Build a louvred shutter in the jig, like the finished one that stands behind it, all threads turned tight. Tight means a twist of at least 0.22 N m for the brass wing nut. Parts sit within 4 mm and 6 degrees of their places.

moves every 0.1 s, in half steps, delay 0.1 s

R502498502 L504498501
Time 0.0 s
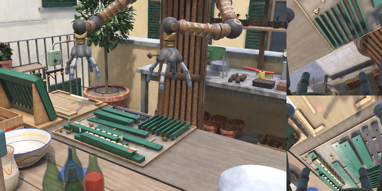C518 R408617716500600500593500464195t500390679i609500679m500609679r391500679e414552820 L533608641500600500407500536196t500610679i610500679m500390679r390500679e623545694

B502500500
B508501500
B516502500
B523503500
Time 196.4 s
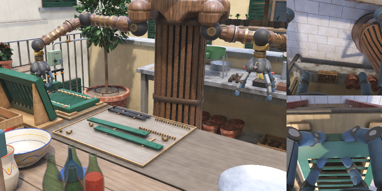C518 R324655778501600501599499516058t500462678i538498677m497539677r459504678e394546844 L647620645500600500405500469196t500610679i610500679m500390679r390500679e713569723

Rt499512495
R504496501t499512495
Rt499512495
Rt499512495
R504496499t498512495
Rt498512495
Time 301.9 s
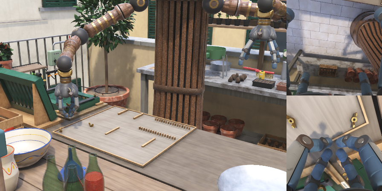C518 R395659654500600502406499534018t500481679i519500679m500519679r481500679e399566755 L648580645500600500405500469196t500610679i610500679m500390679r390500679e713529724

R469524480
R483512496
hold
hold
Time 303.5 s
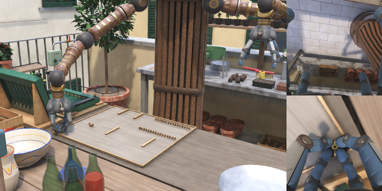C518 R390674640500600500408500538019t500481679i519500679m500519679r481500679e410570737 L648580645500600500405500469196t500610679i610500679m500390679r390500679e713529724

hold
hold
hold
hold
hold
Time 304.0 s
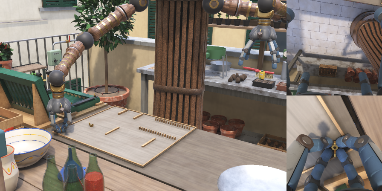C518 R390674640500600500408500538018t500481679i519500679m500519679r481500679e410570737 L648580645500600500405500469196t500610679i610500679m500390679r390500679e713529724

R499498504
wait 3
Rt500505500i495500500m500495500r505500500
hold
Rt500506500i495500500m500494500r506500500
Rt500501500i499500500m500499500r506500500
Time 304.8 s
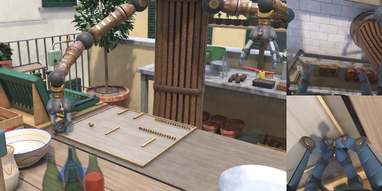C518 R390674640500600500408500538012t500485679i516500679m500516680r484500679e410570737 L648580645500600500405500469196t500610679i610500679m500390679r390500679e713529724

Rt500503498i496500497m500495497r504500497
Rt500505496i492500495m500492495r507500495
R498492502t500504497i493500496m499493496r505500496e497490494
R498472502i495500498m499495498r504500498
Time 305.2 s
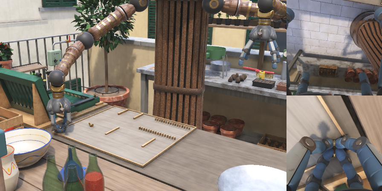C518 R390674640500600500408500538010t500486679i515500679m500515679r486500679e410570737 L648580645500600500405500469196t500610679i610500679m500390679r390500679e713529724

R508448515t500503499
R523432537m500495498
R536428558m500494497r505501497e459490570
R549440578t500504498i494500497r506501497e461494582
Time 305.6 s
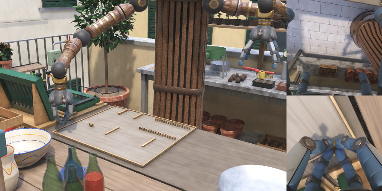C518 R393662645499600500408500538010t500485679i515500679m500515679r485500679e404567745 L648580645500600500405500469196t500610679i610500679m500390679r390500679e713529724

R561450590m500493496e470504589
R566454598e476508590
R565454602502498498500e482506589
R550454610e485504595
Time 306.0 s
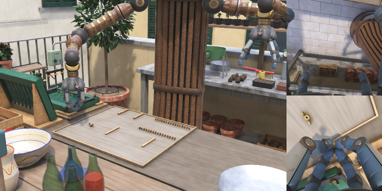C518 R407651665499600499407500538010t500485679i515500679m500515679r486500679e396567766 L648580645500600500405500469196t500610679i610500679m500390679r390500679e713529724

R524458616e486496601
R482470616e486488605
R440480609e490480602
R410492595504498497500e494478590
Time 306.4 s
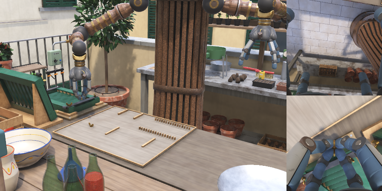C518 R408643689499600499407500537010t500485679i515500679m500515679r486500679e393567790 L648580645500600500405500469196t500610679i610500679m500390679r390500679e713529724

R396502583e496476575
R392506578e497474567
R389504576e500476561
R391502576e501476554
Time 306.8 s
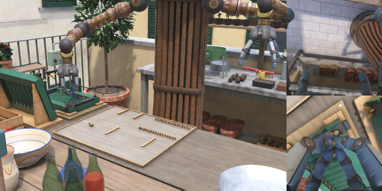C518 R386643708500600500407500536010t500485679i515500679m500515679r486500679e393562810 L647580645500600500405500469196t500610679i610500679m500390679r390500679e713529723

R391500576e503478548
R393502575e502478540
R391502576500498502500e500480532
R391502574e502482526
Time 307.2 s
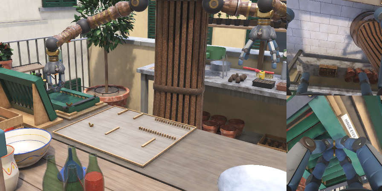C518 R361644724501600500407501536010t500485679i515500679m500515679r486500679e393557821 L648580645500600500405500469196t500610679i610500679m500390679r390500679e713529724

R393502573e501482520
R393502575e495482509
R393502575i494499497m501494497r505500497e494486503
R393502575500498502500e493488495
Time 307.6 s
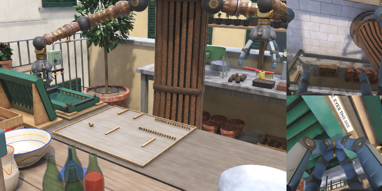C518 R337645741501600500407501535010t500485679i515500679m500515679r486500679e393553825 L647580645500600500405500469196t500610679i610500679m500390679r390500679e713529723

R397502573e490488485
R404510566e489490475
R421518555
R452526535
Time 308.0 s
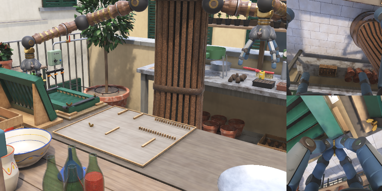C518 R314647756501600500406501535010t500485679i515499679m501515679r486500678e391550822 L647580645500600500405500469196t500610679i610500679m500390679r390500679e713529723

R482530515
R497518505
hold
hold
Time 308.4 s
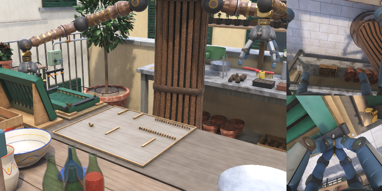C518 R309652759500600500406500535010t500485679i515499679m501515679r486500678e391553818 L647580645500600500405500469196t500610679i610500679m500390679r390500679e713529723

hold
hold
R504498497
hold
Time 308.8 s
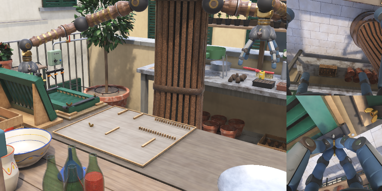C518 R310652759500600500406500535010t500485679i515499679m501515679r486500678e391553818 L647580645500600500405500469196t500610679i610500679m500390679r390500679e713529723

R504498499
hold
Rt501505497i494500496m499494497r504499498
hold
R504502499
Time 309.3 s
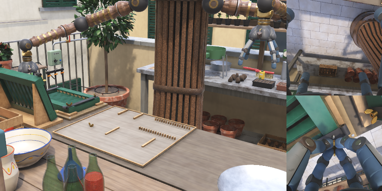C518 R310652759500600500406500535010t500485679i515499679m501515679r486499678e391553818 L647580645500600500405500469196t500610679i610500679m500390679r390500679e713529723

R507514495
R507520493
R505518495
R504512499
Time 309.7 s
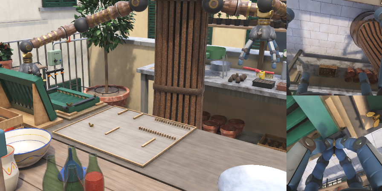C518 R311655758500600500406500535010t500486679i515500678m500515679r486499679e391555817 L647580645500600500405500469196t500610679i610500679m500390679r390500679e713529723

R504510501
R502506502r504501498
R502502502
hold
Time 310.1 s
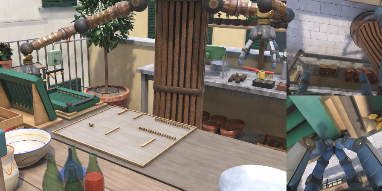C518 R311658757500600500406500535010t500486679i515500678m500515679r486499679e391556816 L647580645500600500405500469196t500610679i610500679m500390679r390500679e713529723

hold
R502500500
R502504500500506500500
R502502500500544500500e513534490
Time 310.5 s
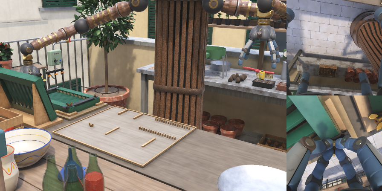C518 R311658757500600500406500535010t500486679i515500678m500515679r486499679e392556816 L647580645500600500405500469196t500610679i610500679m500390679r390500679e713529723

R502498500500584500500e530568484
R500498500500600500500e541584474
R500498500500604500500e539582464
R502500502500604502500i495499498m500493496
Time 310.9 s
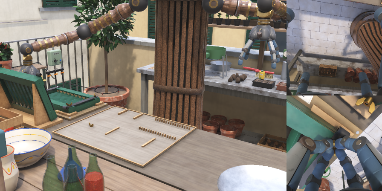C518 R311658757501600500429501570010t500486679i515500678m501515679r486500679e397568813 L647580645500600500405500469196t500610679i610500679m500390679r390500679e713529723

R502500502502602502500
R502500502502574500500
R502500502500532500500
hold
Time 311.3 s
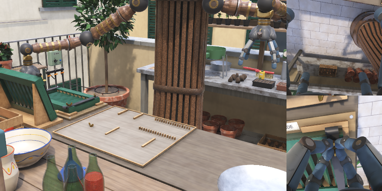C518 R311659757501600500497500600010t500486678i515499678m501515679r486500678e401577808 L647580645500600500405500469196t500610679i610500679m500390679r390500679e713529723

hold
R500498502502498502500t500503499i497500499m499495498r503500499
R501498504t500501500i499500500m500499500r501500500
R501498504502500500500t500499500i501500500m500501500r499500500
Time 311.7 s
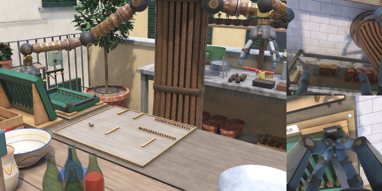C518 R311658757500600500504500600010t500486679i515499678m501515679r486500679e401577808 L647580645500600500405500469196t500610679i610500679m500390679r390500679e713529723

R501498504504500499500i501500500m500501500r499500500
R501498506506500499500t500498499i502500499m500502499r498500499
R501496508506500499500t500498500i503500500m500503500r497500500
R501494508508500501500t500494499i507500500m500507500r493500500
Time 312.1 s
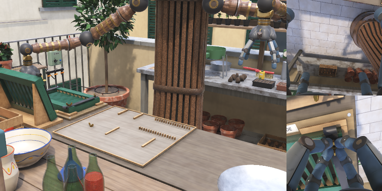C518 R311658758500600503504497600013t500483679i516499678m502516679r485500679e401577807 L647580645500600500405500469196t500610679i610500679m500390679r390500679e713529723

R501492508508500501500t500488499i512501501m499512500r486501500
R503492508508500499500t500481499i516501501m499516500r481501500
R503494506508500499500t500482498r486500500
R503496504508500501500t500492500
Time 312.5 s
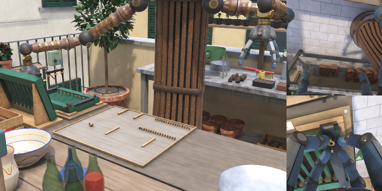C518 R311657760501600509504491600037t500470679i527500678m501526678r473500678e400576807 L647580645500600500405500469196t500610679i610500679m500390679r390500679e713529723

R499496506508498501500t500501500m499504500
R484496514504496499500t500505501
R469496522500492500500
R477498536500490500500
